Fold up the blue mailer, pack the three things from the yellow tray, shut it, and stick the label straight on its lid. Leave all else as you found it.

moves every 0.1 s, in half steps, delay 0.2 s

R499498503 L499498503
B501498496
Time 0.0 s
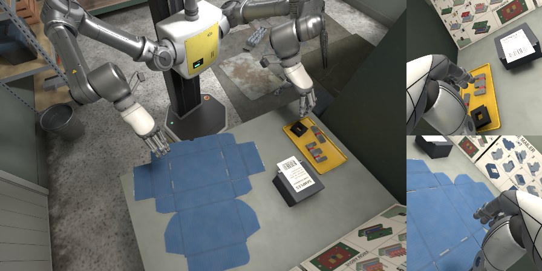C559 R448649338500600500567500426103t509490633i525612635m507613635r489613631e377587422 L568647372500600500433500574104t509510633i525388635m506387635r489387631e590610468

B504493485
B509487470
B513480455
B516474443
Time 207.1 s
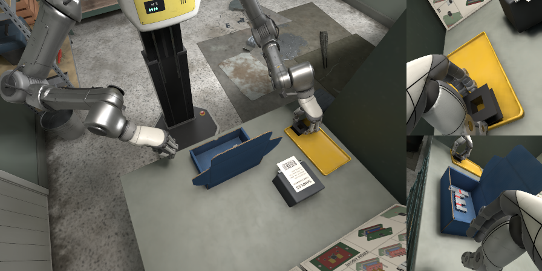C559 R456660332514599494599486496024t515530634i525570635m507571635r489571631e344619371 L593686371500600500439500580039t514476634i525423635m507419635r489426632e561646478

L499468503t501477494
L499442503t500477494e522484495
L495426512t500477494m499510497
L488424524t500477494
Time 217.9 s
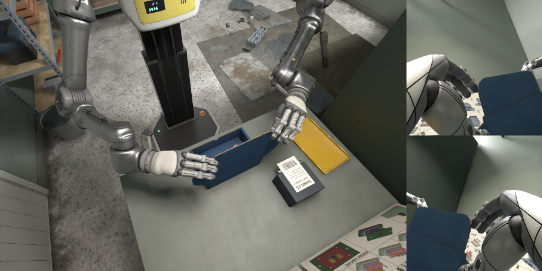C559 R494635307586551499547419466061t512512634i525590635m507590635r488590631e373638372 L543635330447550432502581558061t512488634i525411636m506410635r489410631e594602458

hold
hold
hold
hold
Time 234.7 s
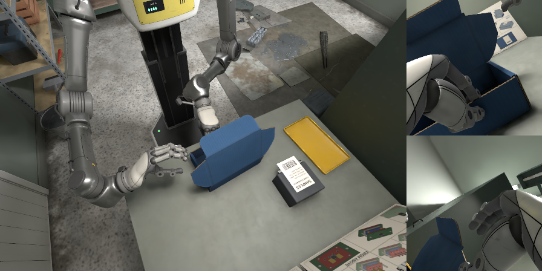C559 R473641313590542510530421554050t513517634i525584635m507583635r489584631e378635365 L493678347504587451461546580000t517457633i524442635m506444634r489445631e521660470

R506508506443494521500t500501500i500499500m500499500 Lt500472487
R505508504445494520500t500510499i499494499m500497499 L498496505t500473487
R504510503444492518500t500501500i499500500m500499500 L498496505t500473487
R504512500444492518500i500501500m500501500 L499496507t499473488
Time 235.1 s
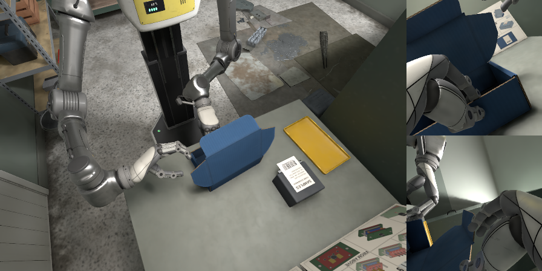C559 R474644313584554496536449578044t514520634i525580635m507581635r489582631e374631363 L493678347504587451461547580000t517456633i524442635m506444634r489445631e520660470

R504514498444494518500m500501500 Lt499473488
R502514499445494520500m500501500 L498496505t499473488
R502514499442494519500e481484494 L498496505t499473488
R501514497444494518500 Lt499476490i498515493m500507496r500506497
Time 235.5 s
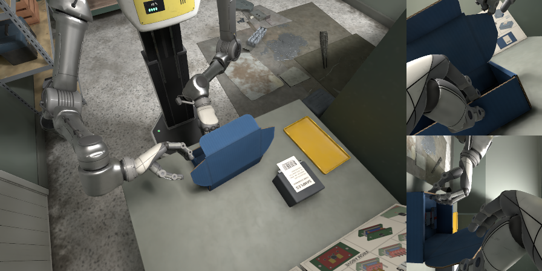C559 R474648311576560475535495594045t514520634i525581635m507581635r489582631e371628361 L493678348504587451461547580000t517457633i524442635m506444634r489445631e520660470

R502510499464496513500 Lt499490497i499507498m500503499r500503499
R500502500485498506500 Lt500501500i499500500m499500500r500499500
R501498502 Li500499500m500499500
Lt500500499
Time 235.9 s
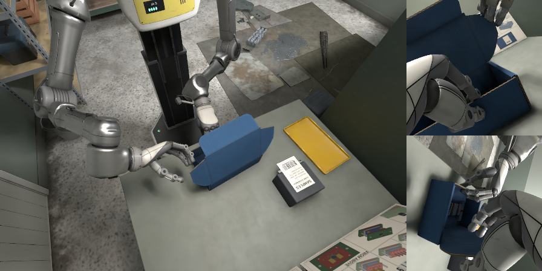C559 R474650309573558464532518593045t514520634i525581635m507582635r489582631e368626361 L493678348504587451461547580000t517458634i524441636m506443635r489445632e520660470

Lt500500499i500499499m500499499r500499500
L500498504t500501499i500498499m500498499r500498500
Lt499505500i500494500m500492500r500492500
Lt498510501i500489500m500489501r500486500
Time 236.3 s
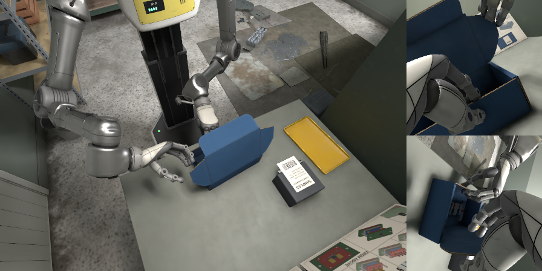C559 R474650309573558464532518593045t514520634i525581635m507582635r489582631e368626361 L493678348504587451461547579004t517460633i524439635m506441634r489442632e520660471

Lt498512501i501488500m500488501r500490499
Lt498510501i501490500m500490501r500488500
Lt499506500
hold
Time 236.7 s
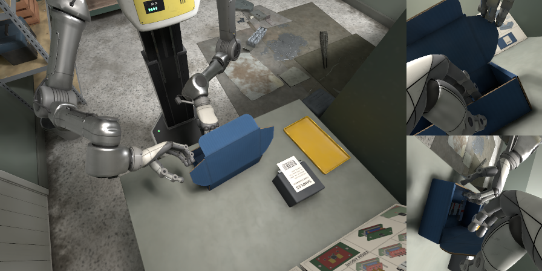C559 R474650309573558464532517593045t514520634i525581635m507582635r489582631e368626361 L492678348504587451461547579030t515473634i525425635m506426635r489427631e520660471

hold
Lm500499500
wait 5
L502500504
hold
hold
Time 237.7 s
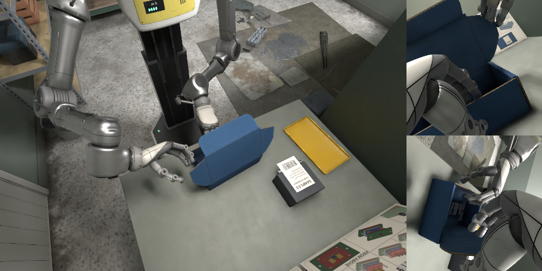C559 R474650309573558464532517593045t514520634i525581635m507582635r489582631e368626361 L492678348504587451461547579034t515474634i525424635m506424636r489424632e520660471

hold
L500474516
L503450530t500502500i500498500m500498500r500497500
L516442543503508496500t499506500i500495500m500494500r500494500e534498516
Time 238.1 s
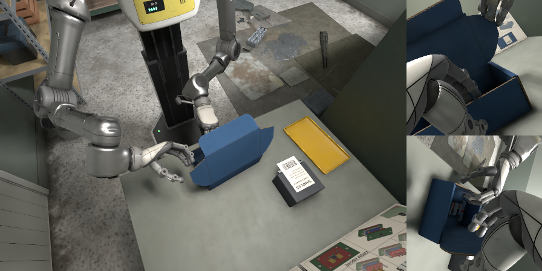C559 R474650309573558464532517593045t514520634i525581635m507582635r489582631e368626361 L492675350504587451461547579034t515474634i525424635m506424636r489424632e520660471

L533446548507516492500i500495500e565490515
L553454549512526489500e599478515
L569464549516532487500e625464517
L578470545516538483500
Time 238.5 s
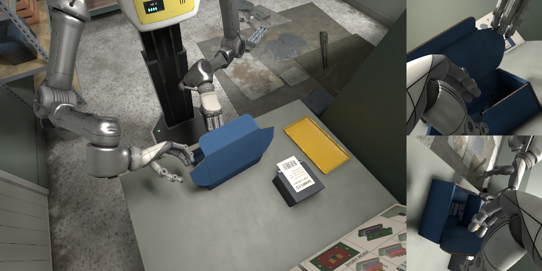C559 R474650309573558464532517593045t514520634i525581635m507582635r489582631e369626361 L498665358503589454472545585045t514480634i525419635m506418636r489418632e532658476

L575472539515540481500
L565472529510544476500
L555476518506548472500
L551478511503550471500
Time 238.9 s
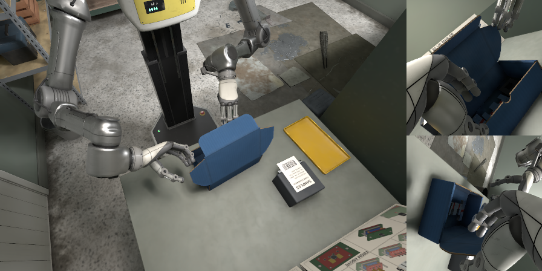C559 R474650309573558464532517593045t514520634i525581635m507582635r489582631e368626361 L513660366505592462504538593045t514480634i525419635m506418636r489418632e560646479

L553480510503552471500
L554480512501552472500
L554480512500550470500e599366490
L555482514502550470500e587358485
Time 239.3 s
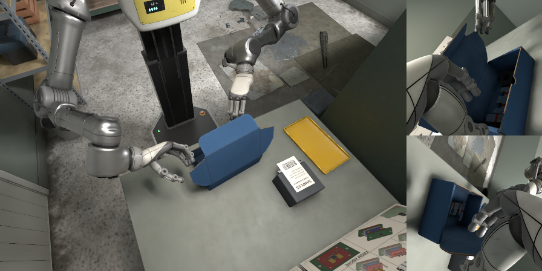C559 R474650309573558464532517593045t514520634i525581635m507582635r489582631e368626361 L526656369511591460549530582045t514480634i525419635m506418636r489418632e584624478

L554484512503552471500
L554486508503552471500
L551486502501550472500
L545488494493550474500
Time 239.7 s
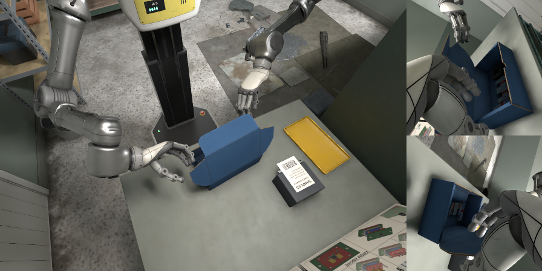C559 R474650310573558464532518593045t514520634i525581635m507582635r489582631e368626361 L537652371516589456580515559045t514480634i525419635m506418636r489418632e599596475

L538492487485548476500
L532494479478548480500
L528496472476548481500
L528498467474550480500
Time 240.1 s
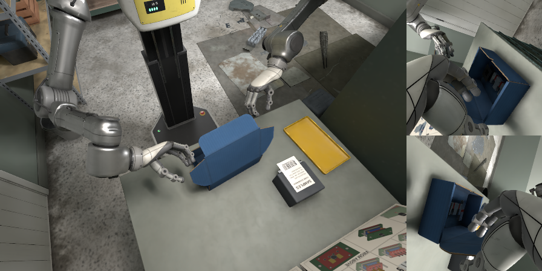C559 R474650310573558464532518593045t514520634i525581635m507582635r489582631e368626361 L544651367513581444595506531045t514480634i525419635m506418636r489418632e603576470

L526500464474550480500
L526500464474548480500
L526500464476546481500
L516500462480538484500
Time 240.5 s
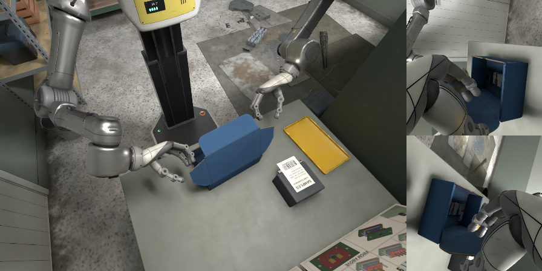C559 R474650309573558464532518593045t514520634i525581635m507582635r489582631e368626361 L549650359500568426600495496045t514480634i525419635m506418636r489418632e603562458

L506500460486528487500
L499500469491518491500
L499498480495512496500
hold
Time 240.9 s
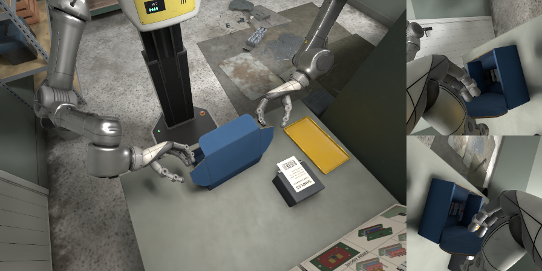C559 R474650309573558464532517593045t514520634i525581635m507582635r489582631e368626361 L551650351489559420596484475045t514480634i525419635m506418636r489418632e600559447

hold
L498498501
L498498501499500498500
hold
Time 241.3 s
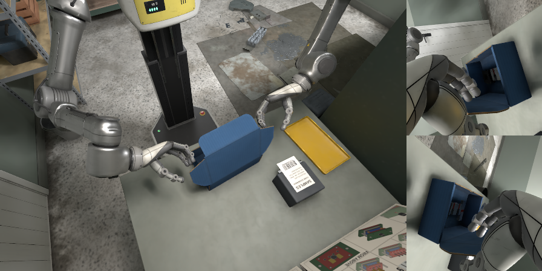C559 R474650310573558464532518593045t514520634i525581635m507582635r489582631e368626361 L551650350488559420595483473045t514480634i525419635m506418636r489418632e599558446

hold
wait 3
L496498502
hold
hold
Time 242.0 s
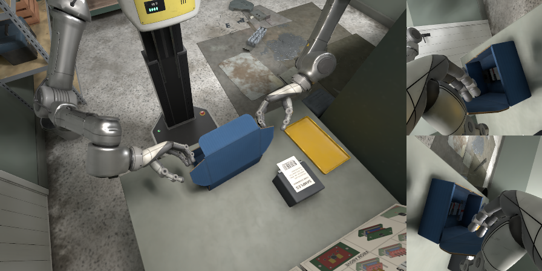C559 R474650310573558464532517593045t514520634i525581635m507582635r489582631e368626361 L551650350488559420595483473045t514480634i525419635m506418636r489418632e599558446

hold
R522512499500494500500 L487516489
R545524499500488500500 L473528476
R556526507 L462526471
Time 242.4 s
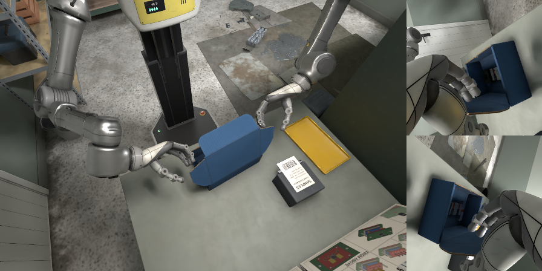C559 R476650309573558465531518594045t514520634i525581635m507582635r489582631e370626360 L550651349488559420595482473045t514480634i525419635m506418636r489418632e599559445

R550514514501498502500t500501500i500499500m500499500r500498500 L464512474501498502500t500497500i500501500m500502500r500502500
R533500512511506508500t500503500r500497500 L476498481511492508500m500501500r500503500
R518488500523514513500t501514498i499493499m500497499 L492488484521486514500t501488498i499506499m500504499
R510486488528518515500t500502500i500498500m500498500 L502484483527482517500t500499500i500502500m500502500
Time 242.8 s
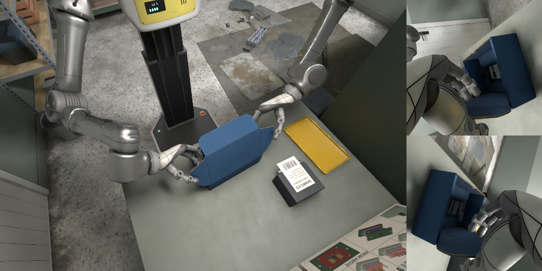C559 R486654311572562469529513595042t514522634i525580635m507581635r489580631e379627358 L544655343489562423596487476042t514477634i525420635m506419636r489420632e597564438

R510488485530520514500t500505499i500497500r500496500 L504488482527480517500t500495499i500503500m500503499r499502500
R509492491524524512500t500510498i500495499m500497500 L502490487524476515500t500487497i500507499m500504499r499503499
R505494502517528507500t501521495i499489498m500495499r500496499 L495494496517472511500t502477494i499512497m500507498r499504499
R501496511511534503500t501517496i499492498r500496499 L489496506508466507500t501482496i499508498m500505499
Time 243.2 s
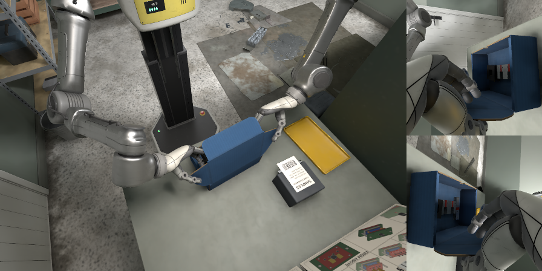C559 R488653308562573473541500591033t515528633i525576635m507578635r489578632e384624354 L544653340491573433599501487032t515471633i525424635m506423635r489421632e593558432

R500496518507536501500t501517495i499491498m500493499 L485496510503462505500t500487496i500505499m500505499r500503500
R501496520504536500500t501518494i500492498m500494499 L483496511502464504500t500484494i500506499m500504499r500504499
R503498519504536498500t500514495i500495499 L482496509502466504500t500489496i500503500m500502500
R505498518504534498500t500509498i500497500m500496500 L483498507500466504500t500492498i500502500m500503500
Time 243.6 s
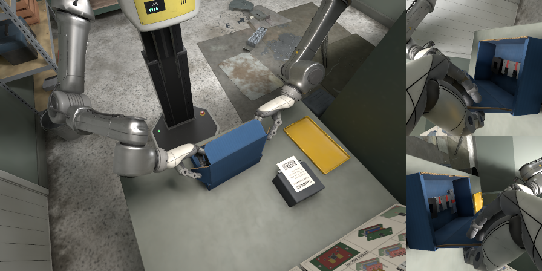C559 R488653310552577462564495577006t518544630i524562632m507570633r489577631e380629359 L542653341505577436599505515008t518457630i524436632m506430633r489423631e598567441

R505496518504532498500t499507498i500498500m500496500 L482498505500468504500t499494498i500502500m500503500r500502500
R505496518503530496500t500515494i499493498m500494499r500496499 L485496506497470504500t501484494i499508498m500506499r500503500
R504496516503526496500t500514494i500494498m500496499 L484496504497474504500t501482492i499508497
R506498515501522497500t500512495i500494499m500496499 L486498503496478502500t501482493i499507498m500506499r500503500
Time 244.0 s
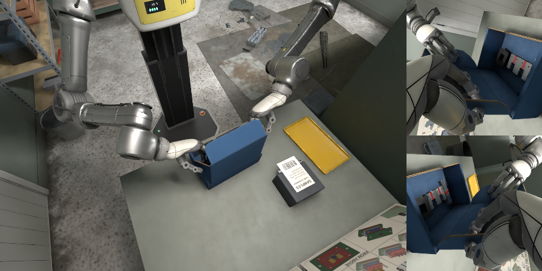C559 R488653312544578455578492563001t518546630i524560632m507566633r489575631e378635365 L540653342515578439594508534002t518455630i524439632m506434633r489424631e598586451

R504498512501520497500t499508498i500496500m500497500r499499500 L488496502496480502500t500487495
R504498512500518496500t499504499i500498500m500498500r499500501 L488498502496482502500t499491497i500505499m500503500r499502500
R504498512498516496500t499506498i499498499 L488496502496482502500t500490496i500507498m500504499r499502500
R504498512499514498500t501517492i499492497m499496498r500499500 L488496502497486499500t501481491i499510496m500505498r499502500
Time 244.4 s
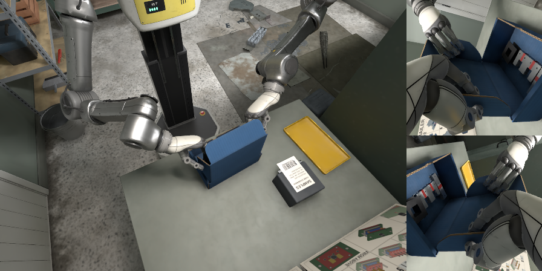C559 R489653314539578450586490551001t518545631i524560633m507564634r489573630e380640371 L538653342522577441588510547000t518454630i524440633m506436633r490427631e595599455

R506498511497512499500t502522489i499490496m499495498r500498500 L489498501499488498500t501479490i499510496m500505498r499502500
R504498507496508500500t502523489i499488496m499493498 L491498500498492496500t502478489i498512495m500506498r499502500
R504498507494504501500t502522489i498488495 L493498499497494495500t502478489
R503498505493504504500t502522489i498487495r499500500 L493498499498496492500t502478489i498513495m499506498
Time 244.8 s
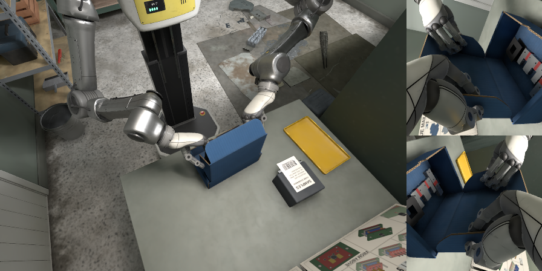C559 R490653316535576445590490543000t518546631i525559633m506563634r489570630e382643375 L537653342529576442583510554000t518453631i524440633m507438633r490429630e592605455

R503498505493504504500t502524488i498486494m500493497r500499500 L494498501500496491500t502477489m499506498
R503500505493502504500t502524488i498486494 L493498499498498492500t502477489i499514495
R503500505493502504500t502525488i497486494 L493498499499498494500t502477489i499515494m500507497
R503500505493502504500t502525488m500494498r500498500 L493500499499498494500t502476488
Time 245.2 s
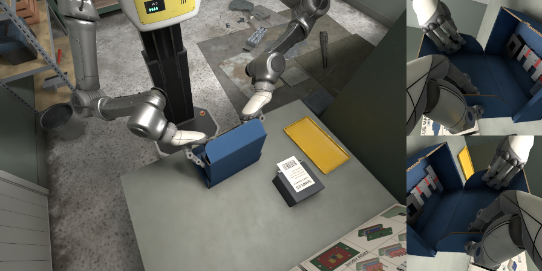C559 R491653316532575442591494542000t518546631i525559633m506562634r489569630e384644376 L536653342533575443583506556000t518453631i524440634m506439634r489431630e591607454

R505500504493502504500t502524488i498485494r500497500 L493500499501498493500t502475488i498516493m500507497r500499501
R505500504492502502500t502524488i498484493 L493500499500498491500t502475487i497515493
R503500505492502502500t502524488r500498500 L490500498498498492500t502475487
R503500505t502524488r500498500 Lt503474487
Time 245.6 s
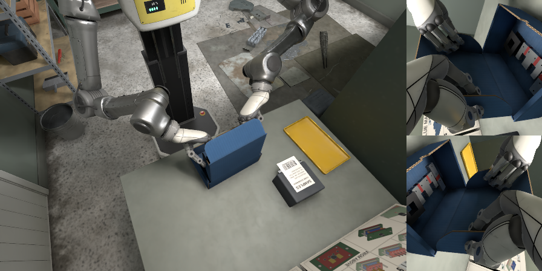C559 R491653317529573438592498540000t518546631i525560634m506561634r489567630e385645377 L536653341538573443582502558000t518454632i526441634m506440634r489432630e590608453

Rt502524488r500498500 Lt503474487
Rt502524488m500496498r500498499 Lt503474487i498516493
Rt502525487r500498499 Lt503475487
R497500504497500499500t502525487 L496500502499500498500t502475487
R496506514488500495500t502524487 L493506513492500493500t503474487
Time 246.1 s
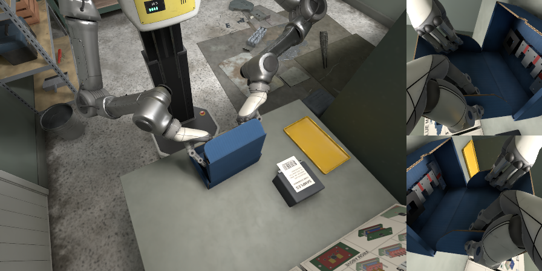C559 R492653317528572436592499539000t518546631i523560634m506560634r489564630e386646378 L535653341539572443581502558000t518453632i524440634m506440634r489432630e589609452

R491512525479500491500t502524487 L487512523482502487500t503474487
R487516532475500486500t502524488 L486516530474502485500t503474487
R489518531472498485500t502524488e480532577 L485518528471500484500t503474487r499498501
R488520529469498485500t502524488m500497499e481530580 L485520526471500484500t503475487
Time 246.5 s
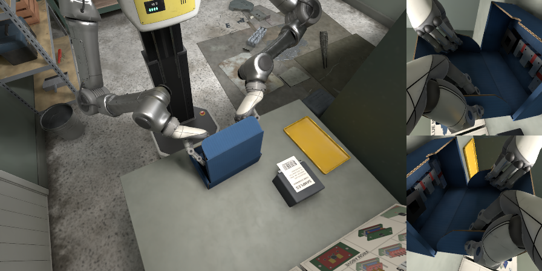C559 R490655320532563429592498539000t518546631i523560634m506560634r489563629e382650387 L534655344544563435582503558000t518453632i524440634m506440634r489432630e586618459

R489524526468500483500t502525488e479526579 L485522524470500482500t503475487
R488526524468500483500t502524488e480520577 L487524523469500480500t503474486i498517492
R489528522466500484500t502525487 L486526521467500481500t503474486
R491530521466500484500t502525487i499483492 L487528518467500481500t503474486
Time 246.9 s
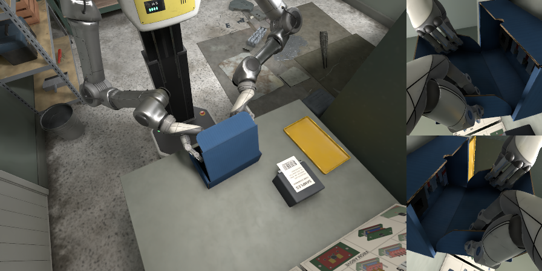C559 R488658324538543418592495540000t518546632i523560634m506560634r489563629e378655403 L532658348550542424582505557000t518453632i525440634m506440634r489431631e575633472

R492532520469500485500t502524487 L488530516470500482500t503474486r500498501
R492526515476498488500t502525487 L490524512476500485500t503474486
R495522512482498492500t502525487 L493516508484500491500t503474486
R497518506486500494500t502525487 L491506505486500491500t503474486e424536527
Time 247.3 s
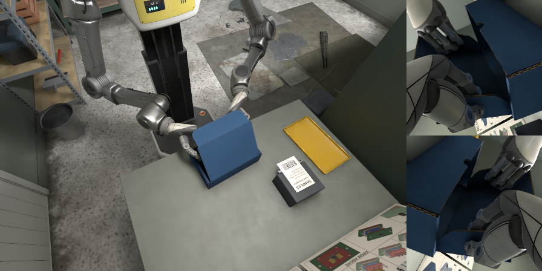C559 R487662327542521411591493541000t518546632i526559634m506559634r489563629e375657414 L530663351553520418583508555000t518453632i526440634m506440634r489432631e554649486

R498516508488500495500t502525487 L494514506491500491500t503474486e457518514
R499516507489500497500t502525487 L496518505494500492500t503474486e510496497
R501514506492500498500t502525487m500498499 L497516504494500494500t503474486i495517492e544482488
Rt502525487 L499510503t503473486e536484487
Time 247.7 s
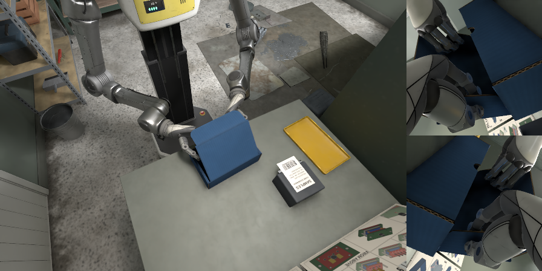C559 R486665328543511410590492542000t518546632i526559634m506560634r489563629e374657416 L530665353555511417583508555000t518454632i526441634m506440634r489432631e546653490

Rt502525487 Lt503474486e513494495
R499502503498500501500t502525487 Lt503474486
Rt502525487i496483492 Lt503474486
Rt503525487 Lt503474486
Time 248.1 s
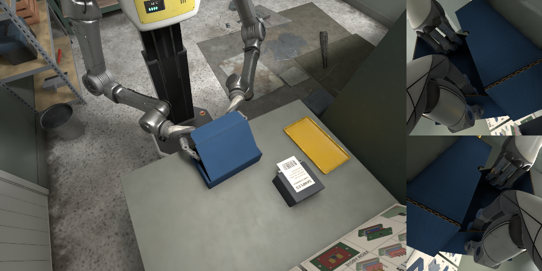C559 R486665328543509410590492542000t518546632i526559634m507560634r489563629e374658417 L530666353555509417583508555000t518453632i521440634m506440634r489431631e551651489

Rt502520491i497486494m500498499 Lt503474486
R500502504498500501500t501508497i499495498m500499500 Lt503474486r499498501
R500504504t500499500i501500500m500501500 Lt503474486
R498504505497500499500i501501500r500501500 Lt503474486
R497506506m500501500r500502500 Lt503474486
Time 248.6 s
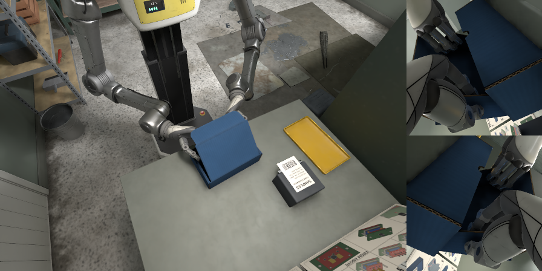C559 R486666328543508410590492542000t518545632i525560634m507560635r489563629e374658417 L530666353555509417583507555000t518453632i521440634m506440634r489431631e551651489

R491504514497500499500t500501499i500502500m500502500 Lt503474486
R485502524t500500499i500503500m500503500r500503500 Lt503474486
R476500540t499494500i500507500m500507500r500507501 Lt503474486
R466500552t498489501i500509501m500509501r500509501 Lt502474486
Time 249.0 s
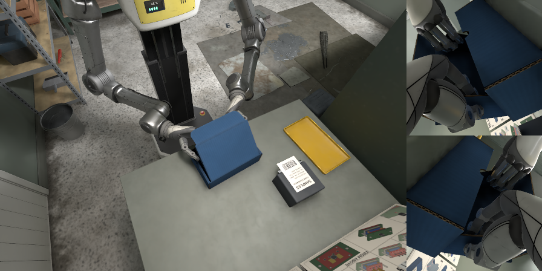C559 R485667330543507410590492542003t517542632i526561634m507562634r489565629e373658420 L530666353554509417583507555000t518453632i521440634m506440634r489431631e551651489

R457498550505500497500t498487501i499507501r500507501 Lt502474486r500498502
R448496534513500495500t498491501i499503501m500502500r500502501 Lt502474486
R440492507530500493500i499504501m500503500r500503501 Lt502474486
R440488480546498489500t499495500i500507500m500506500r500506501 Lt502474486r499500501
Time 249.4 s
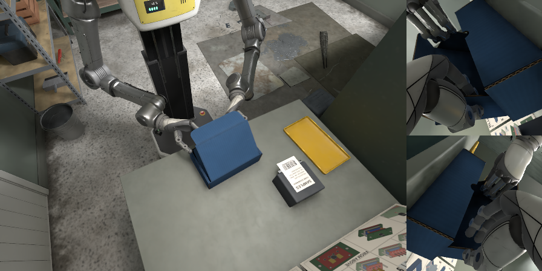C559 R476667340543510410590489542026t515529633i525570635m507571635r489574631e365655429 L530666353554509417583507555000t518453632i521440634m506440634r489431632e551651489

R459488470553492485500t499493500i500510500m500510500r500510500 Lt502474486
R485492467554486483500i500508500m500508500 Lt502473486
R499496469554484483500m500505500r500504500 L498500501t502473486
R505496468554484483500r499500500 L498500501t502473486
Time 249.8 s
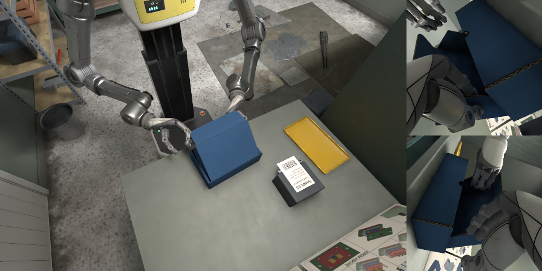C559 R468666337548533418587470539039t514523634i525579635m507578635r489582631e351648415 L530666353554509417583507555000t518453632i521440634m506440634r489432632e551651489

R512490462554480483500r500499500 Lt502473485
R519484456553476485500 Lt502473485r500499501
R520482448552476488500r500499500 Lt502472485i500519491m500507497
R520484444552478491500 Lt502472485
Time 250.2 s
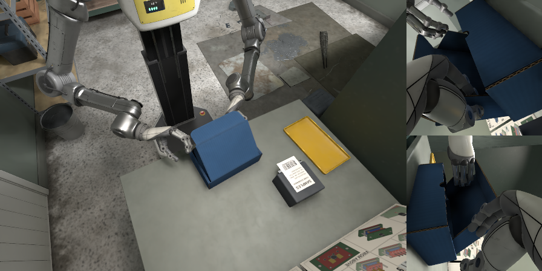C559 R472665329564555447575443532044t514520634i525581635m507581635r489583631e344630384 L530666353554509417583507555000t518453632i521440634m506440634r489433632e550651489

R519484442552478491500e566354338 Lt502472485r499499501
R520484444552476491500e587388374 Lt502472485
R527486454549476490500 Lt501472485
R536488465544478493500 Lt501472485r500499501
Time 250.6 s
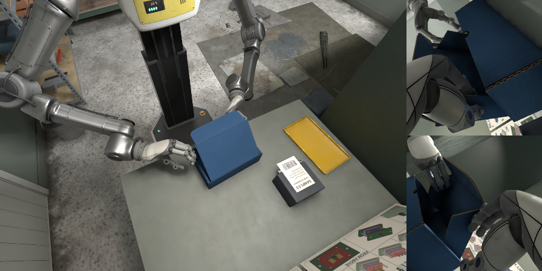C559 R476663320574563475567429520045t514520634i525581635m507581635r489582631e355601351 L530666352554509417583507555000t518453632i520440634m507440634r489433632e550652489

R553494492529486496500 Lt501472485i501519491
R566498517 Lt501472485
R560510532 Lt501472485i502520491r499499501
R541518526 Lt501472485r499500501
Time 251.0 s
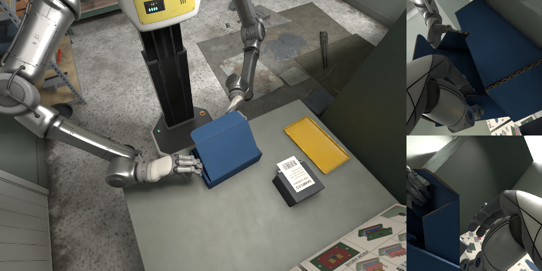C559 R484662315579562501562422509045t514520634i525581635m507581635r489582631e370599342 L529666352554509417583507555000t518454632i519440633m506441634r489434632e550651489

R521524514 Lt501472485
R508524507 Lt501472485i501519491r499501500
R502516504 Lt501472485
Rt500499501 Lt500471485
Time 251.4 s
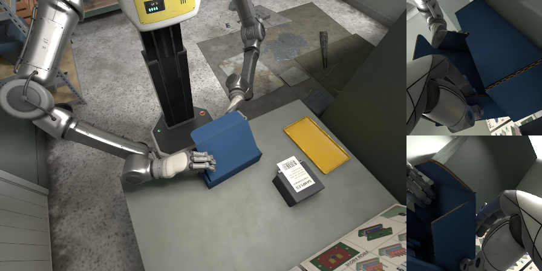C559 R492665319578562501562422509045t514520634i525581635m507581635r489582631e374604343 L529666353554509416583507555000t518454632i521441634m507441634r489434633e550651489

R502504504 Lt500471485m499506497
Rt499496501 Lt500471484
Rt499495501 Lt500471484
Rt499494501 L501500502t500483493i501511496m500503499
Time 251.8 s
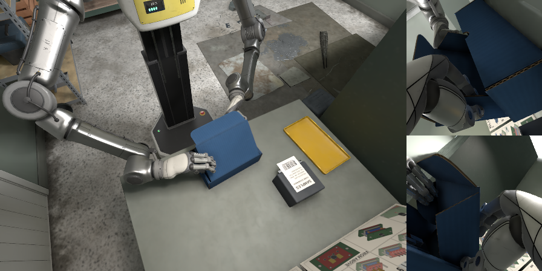C559 R492666319578562501562422509042t514523634i525582635m507581635r489582631e374604343 L529666353554509416583507555000t518454632i521441634m506441634r489434633e550651489

Rt499493501 L502502504498500501500t500498500i500501500m501500500r500500501
L501502506t500501500i499500500r500499500
Rt499492500 L504504507497498499500i499499500m500499500
L500504513t500499499i500499500m500499500r500498499
Rt499491500 L493502522t500499499i500498500m500498500
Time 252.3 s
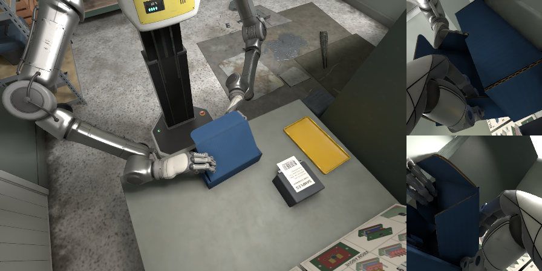C559 R492666319578562501562422509042t514523634i525582635m507581635r489582631e374604343 L530666353554508416583507555001t517457633i521440634m507440634r489434633e552650489

L485500535t500502499i499495500m500495499r500495500
Rt498491501 L477498551t498511500i501490501m500491500r500494500
Rt498490501 L477496562t499504501i501498501m500499501r500502500
L486492568507504501500m500502501r500505499e480494569
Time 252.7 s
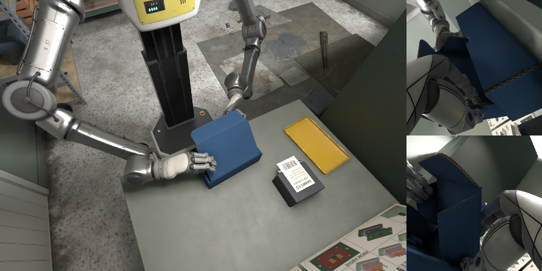C559 R492666319578562501562422509043t514522633i525582635m507581635r489582631e374604343 L527667360555508417583507555010t517461632i521435634m506434634r489429632e551650495

L498486560514506501500i502504500e438508579
Rt498490501 L508474541515508503500t500499501i502502500m500501500r500503499e347536575
Rt498490501 L516468530516508505500i502500500e276548542
Rt498489501 L523470531519506506500t500501500e321530513
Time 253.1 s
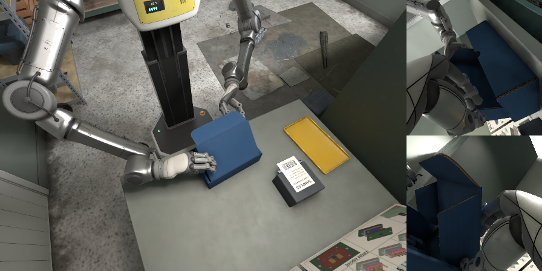C559 R492666319578562501562422509044t514521634i525582635m507581635r489582631e374604343 L526664371551515415585504552011t516463634i523436635m506436635r489434632e535653511

L525478530522504504500t500501500
R502506504500498500500 L523452522528504510500e494508476
L523418517538502521500e548512445
Rt498488500 L507402496546500527500e573518391
